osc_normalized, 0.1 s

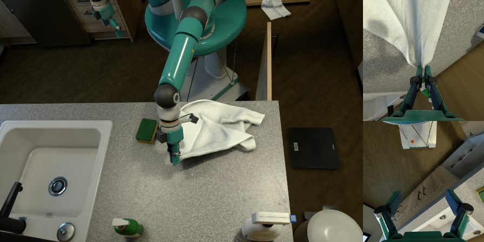R 436 59 1077, 0 0 -100, 0 100 0, 96. L 599 632 974, 36 37 -85, -3 92 39, 4. Camera 701 983 1821, -22 -46 -86, -75 64 -15

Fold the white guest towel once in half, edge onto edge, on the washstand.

[0.000, 0.000, 0.000, 0.000, 0.000, 0.000, -1.00, 0.071, -0.041, -0.062, 0.047, 0.025, -0.090, 1.00]
